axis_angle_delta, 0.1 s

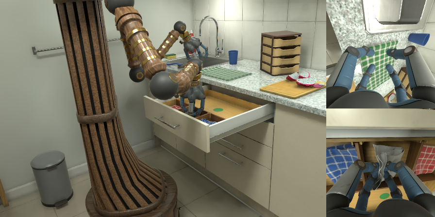R 396 -129 818, -7 15 -99, 34 93 12, 8, tips 0 -15 176, 11 2 175, 1 12 175, -11 -4 175. L 589 406 1014, 52 24 -82, 23 89 40, 55, tips 0 37 179, 37 0 179, 0 -38 179, -38 0 179. Base. Camera 108 -1552 1413, 9 93 -35, 99 -12 -8

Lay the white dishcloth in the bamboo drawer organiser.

right position: 0.1 -0.2 -0.1; rotation: -0.80 -0.52 -0.31 0.1; gripper: 0.0; thumb: 0.0 0.9 -0.6; index: -1.2 -0.2 -0.7; middle: -0.1 -1.3 -0.8; ring: 1.2 0.4 -0.7
left position: 0.0 0.0 0.0; thumb: 0.0 0.0 0.0; index: 0.0 0.0 0.0; middle: 0.0 0.0 0.0; ring: 0.0 0.0 0.0
base: 0.0 0.0 0.0
